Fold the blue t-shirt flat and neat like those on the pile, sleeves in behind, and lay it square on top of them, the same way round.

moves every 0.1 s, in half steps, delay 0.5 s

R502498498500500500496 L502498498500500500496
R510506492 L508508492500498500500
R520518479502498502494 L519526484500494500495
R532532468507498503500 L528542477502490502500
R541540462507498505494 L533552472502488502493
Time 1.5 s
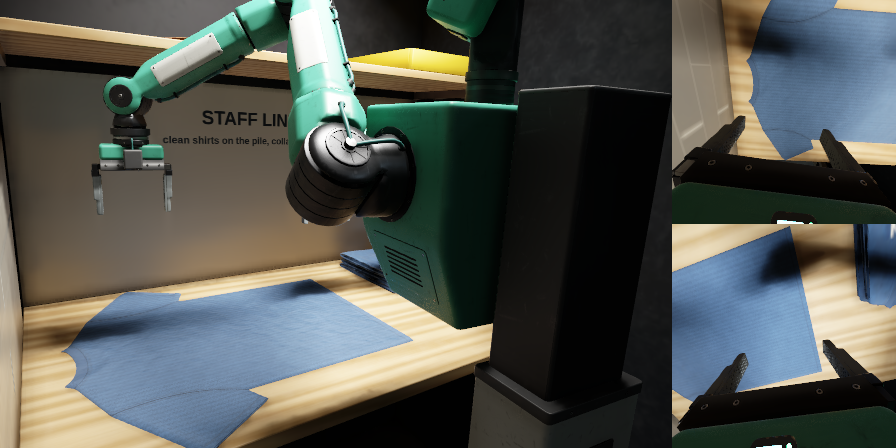C512 R494562546500600500590500543110e585519558 L401546473500600499590500544110e483446475

R546544457507496505500 L538560467502488502500e491508506
R547548453507496505492 L541566464500486500493e484508503
R550552450509496504500 L543570462500486500500e479510505
R552554447509496504494 L544572459502484502493
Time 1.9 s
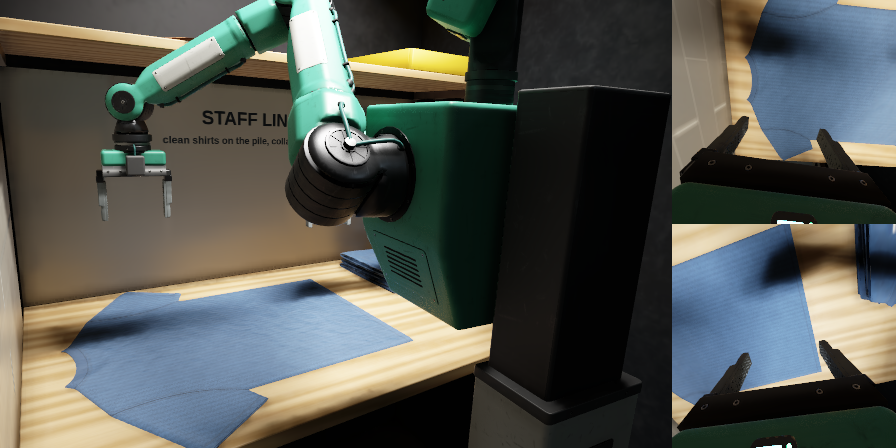C512 R498566542499600502590500544100e589521558 L404551471500600500588500548101e483447476

R552554449509496504500 L544572459502484502500
R550554448507496505494 L542570460502486502494
R546550451507496505500 L539568463502486500500
R545546455507496505496 L537562465500486500496e459528511
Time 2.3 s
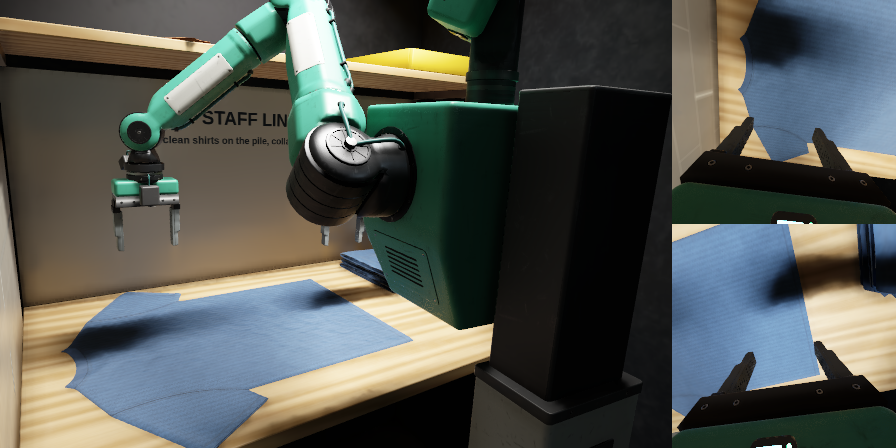C512 R506575534496600507589500546086e595525559 L411563464499600500584500555087e482448476

R540540460507496503500 L534556468500488500500e478542530
R533534466505498503500 L529546475500490502500e490550537
R523524476 L519530484e496540530
L510512492e500520516
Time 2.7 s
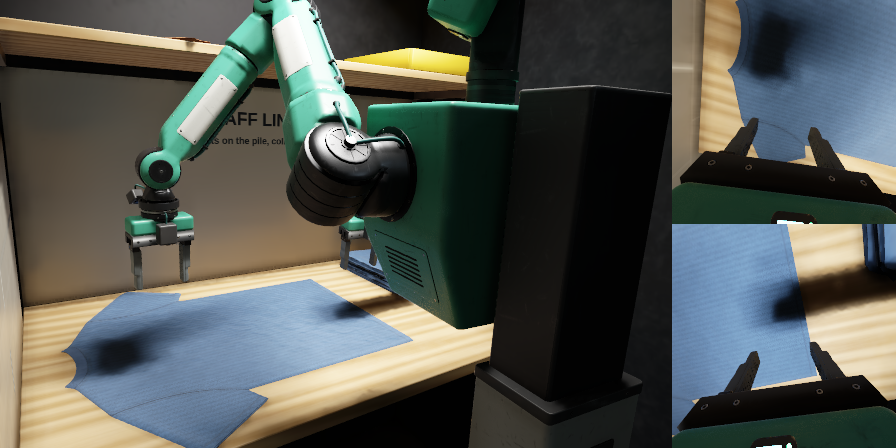C512 R518588522492599514587500549074e603534559 L421580455498600502576500565074e471450475

Le501508506
hold
hold
hold
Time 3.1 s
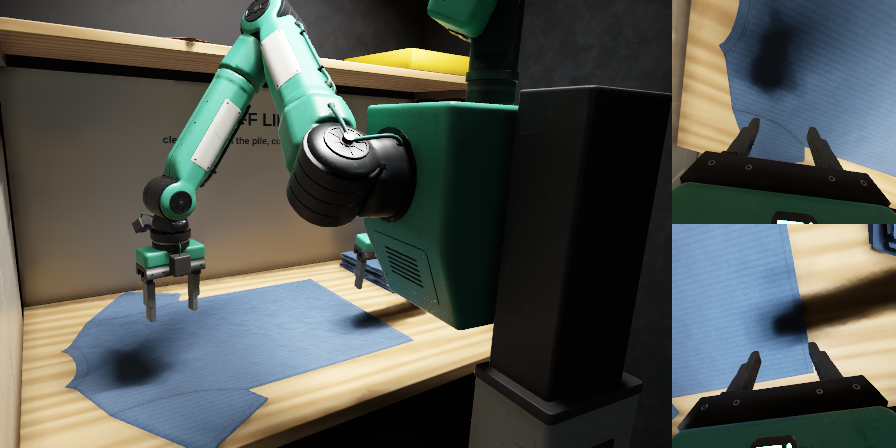C512 R524595516489598518586500551070e606538559 L427590451498600502572500570070e468456480

hold
hold
R502498498
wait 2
R502498500
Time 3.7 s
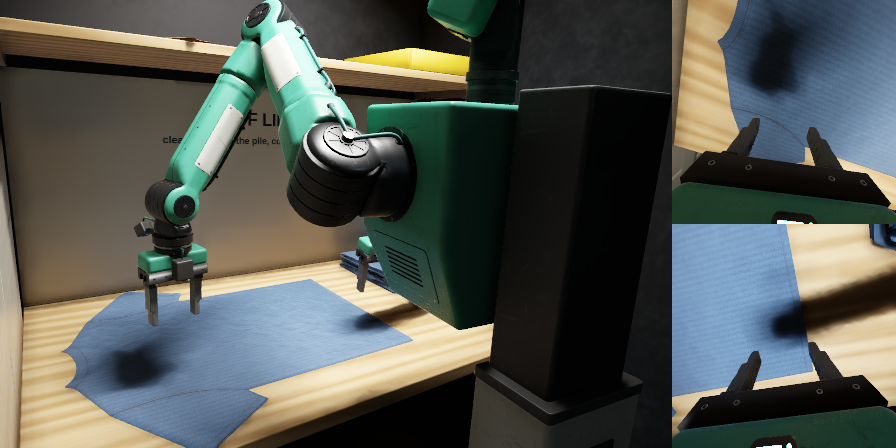C512 R525596515489598518586500550070e606539558 L427591450498600502572500570070e468459482

hold
Re502498500 Le495502503
R502500498e502496498 L502500498e487500507
Re502492498 Le484498510
Re503488495 Le480500511
Re503486495 Le478500513
Re503484495 Le479500515
Re503482493 Le479502517
Re503480493 Le479502517
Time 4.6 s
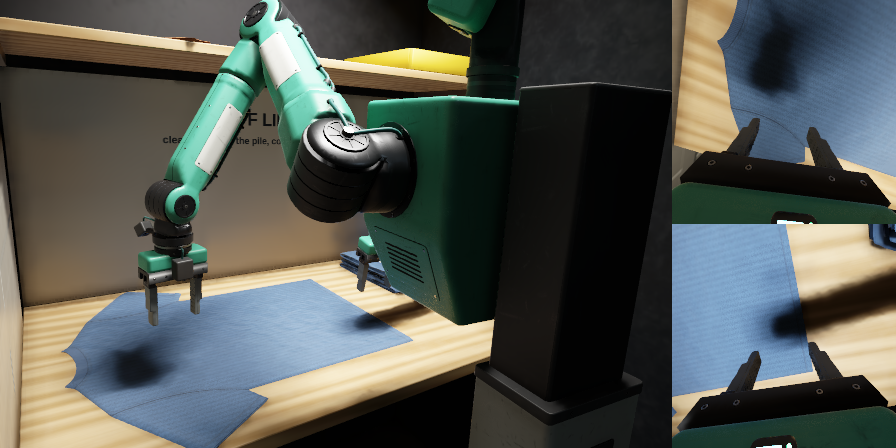C512 R525595515489598518586500550070e606538558 L427590450498600502572500570070e467458482

Re503480493 Le481502516
Re503482493 Le483504516
Re503482493 Le487504515
Re501482494 L500498498502498502500e489504513
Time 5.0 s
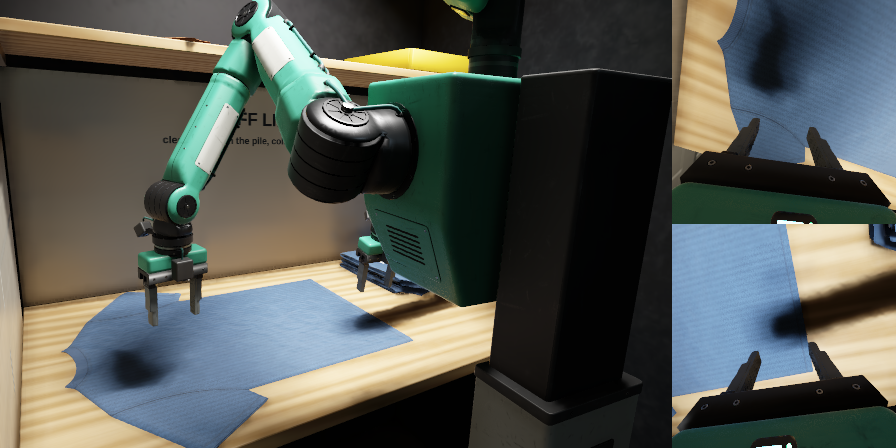C512 R525596515490598517586500550070e607534557 L427591450498600502572500570070e462457485

R502498498e501484496 Le492502510
Re501486496 L502498498500500500500e493500508
R502496498 Le497500507
L502496500
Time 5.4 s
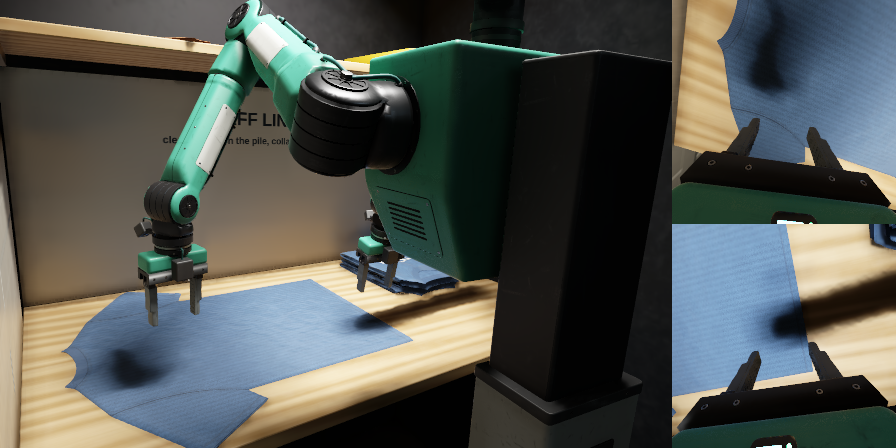C512 R525596515490598518586500551070e607531556 L427591450498600502572500570070e459458488

hold
hold
hold
hold
